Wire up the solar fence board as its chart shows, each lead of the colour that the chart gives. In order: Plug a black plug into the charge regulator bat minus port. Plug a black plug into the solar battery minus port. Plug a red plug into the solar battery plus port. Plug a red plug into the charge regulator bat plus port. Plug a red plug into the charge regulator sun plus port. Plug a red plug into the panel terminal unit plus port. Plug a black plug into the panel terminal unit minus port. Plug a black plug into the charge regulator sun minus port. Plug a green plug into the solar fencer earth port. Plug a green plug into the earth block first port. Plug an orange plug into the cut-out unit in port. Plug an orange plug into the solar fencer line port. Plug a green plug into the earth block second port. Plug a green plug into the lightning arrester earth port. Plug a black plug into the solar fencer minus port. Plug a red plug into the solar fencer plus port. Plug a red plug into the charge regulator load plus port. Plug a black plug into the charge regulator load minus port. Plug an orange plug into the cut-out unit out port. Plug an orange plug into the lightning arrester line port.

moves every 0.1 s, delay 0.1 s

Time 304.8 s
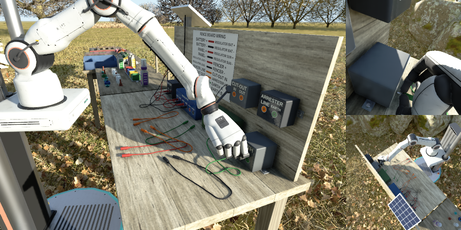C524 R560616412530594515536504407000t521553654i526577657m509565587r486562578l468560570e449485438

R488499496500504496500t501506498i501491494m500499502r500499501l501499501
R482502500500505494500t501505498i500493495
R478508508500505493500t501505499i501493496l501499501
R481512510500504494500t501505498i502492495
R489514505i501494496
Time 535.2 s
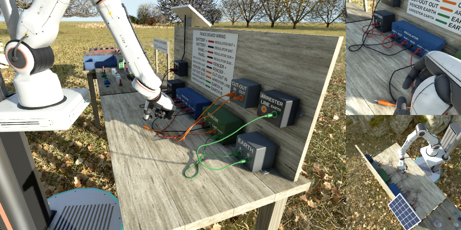C524 R478606473470591529569500573008t524545654i525589656m509561605r486558594l470556585e427460435

hold
hold
R492506504500499500500
R485513509500498500500
R480521512500497500500
R480526512500497500500
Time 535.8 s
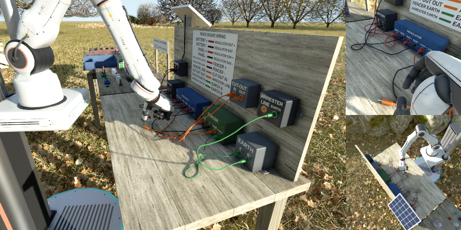C524 R475609475469591528568500574008t524545654i525589656m509561605r486558594l470556585e429461436

R484527509
R490524505500499500500
R495518502
R498512501
R499507500
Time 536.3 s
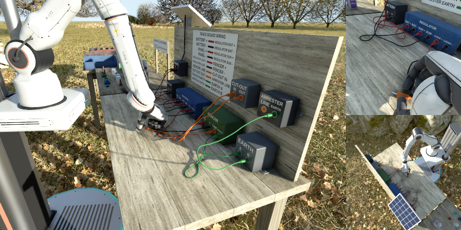C524 R469622480467591527565501576008t524545654i525589656m509561605r486558594l470556585e437468438

R499504499
hold
R499502500
R499502500
Ri500500501
Rt499502501i500498501
Rt499504501i500496501
hold
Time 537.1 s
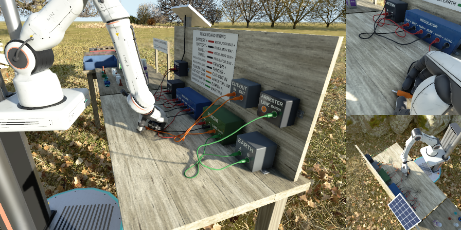C524 R469624480468591527565500576007t525546654i525587656m509561605r486558594l470556585e438470438

Rt499503500i500496500
Rt499503500i500496500
Ri500496500
Rt499503501i500496501
Rt499503501i500496501
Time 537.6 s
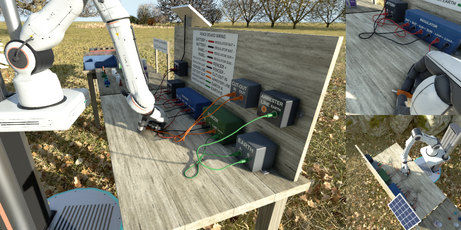C524 R469624480468591527565500576000t525550654i526582656m509561605r486558594l470556585e438470438

Rt499499500i500499500
Rt499501499i500498499m500500499l500500499
Rt500504498i501496498m500500496r500500496l500500497
Rt500506498i501494498m500499495l501500496
Rm500500495r500500496l501501496
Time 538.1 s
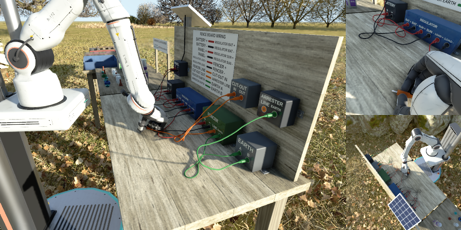C524 R469624480468591527565500576000t525552654i526580656m509561603r486558592l470556583e438470438

Rm500500495r500500496l501501496
Rm500500495r500500496
Rm500500496r500501496l500501497
Rm500500496r500501496l500501497
Rt500507497i501493497m500501496r500501496l500501497
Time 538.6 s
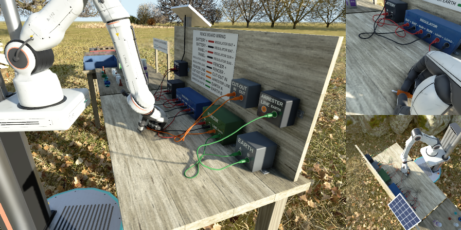C524 R469624480468591527565500576000t525552654i526579656m509561595r486558585l470557577e438470438

R498499499t501515493i503486492r499501497
R498497499t503523488i505478487m500502498r499502498l500501498
R499493500i504479488m500502498r499502498l500501498
R500486499501501500500t502518491i503483491m500501497r500501497l500501497
R501474495501506499500t501514493i503487493m500501496r500501496l500501497
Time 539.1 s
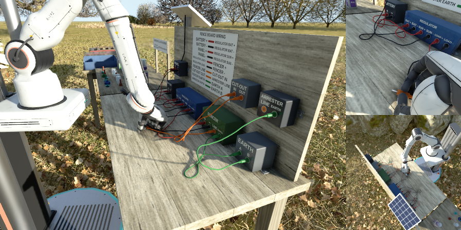C524 R469622480468591527565500576000t525553654i526578656m509564590r486560581l469559574e437469438

R501463490502511498500t501511495i502489495r500501497
R504455483503515498500t501513494i502488494m500501499r499502499
R507455477503517498500t501515492i502486492m500500501l500500501
R510457472503518498500t502518491i503484491
R511459469503518497500t503520489i504481489
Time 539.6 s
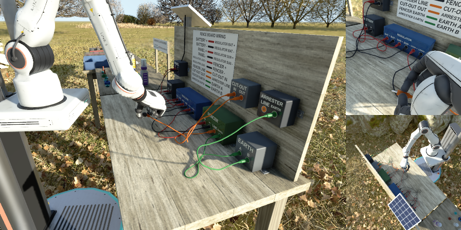C524 R472601472480590538582494557000t525553654i527578656m509564588r485561579l468560571e420455435

R513464468503518497500t503523488i504479487
R516467467502518497500t503525486i504477485
R517470467502518497500
R519471466501518497500
R520474465501518497500
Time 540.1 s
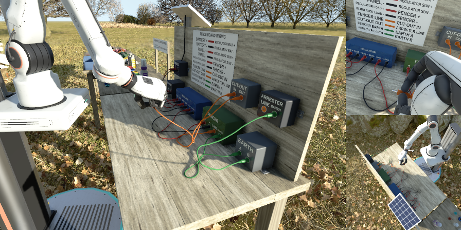C524 R481582454501589546596486525000t525553654i526578656m509564588r485562579l468560572e400445433

R521476466501518496500
R522479467500518496500
R524480466500519496500
R524482468500519496500
R525484468499519496500
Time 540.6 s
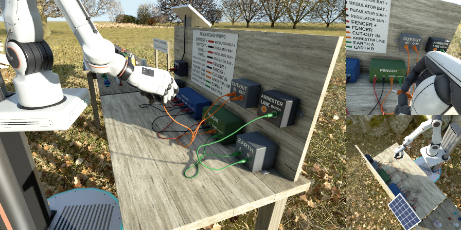C524 R495569435523587543597479490000t525553654i526578656m509564588r485562579l468560572e390442435

R525487470498518496500
R528488470498519496500
R529490472499519497500
R529492476499518498500
R528494480498517498500
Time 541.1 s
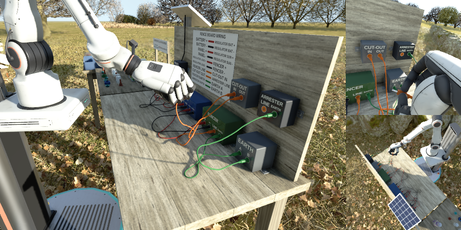C524 R510563418541586531587474458000t525553654i526578656m509564588r485562579l468560572e390442436

R526497484498515499500
R523499487498513500500
R521500489499512500500
R520500491499511500500
R519501492499511500500
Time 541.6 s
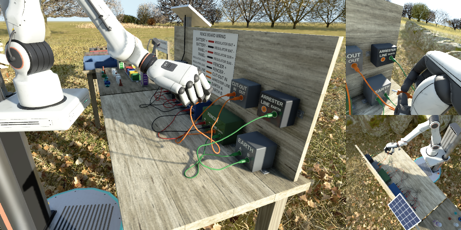C524 R524562409547586519574473438000t525553654i526578656m509564588r485562579l468560572e396444436

R518501493499510500500
R518502494500510501500
R518502495500510501500
R517503496500509501500
R517503496500510502500
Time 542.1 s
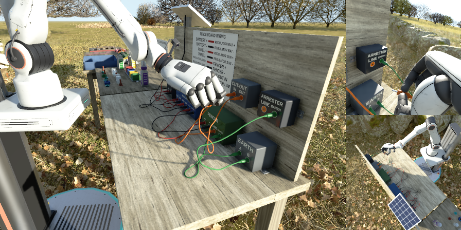C524 R534563405549587510561475425000t525553654i526578656m509564588r485562579l468560572e405446436

R517502496501510502500
R517502496501510502500
R518503496501510502500
R519504497502511502500
R520504497503511502500
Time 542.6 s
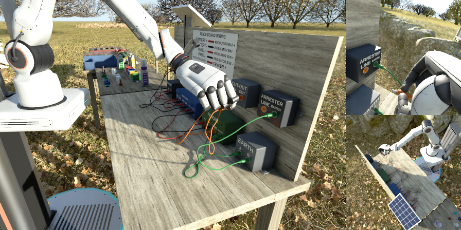C524 R544565402546589504547479414000t525553654i526578656m509564588r485562579l468560572e414451437

R521504497504512503500
R520504497505512504500
R516503499504510503500
R511502499502507502500
R505500500501504501500
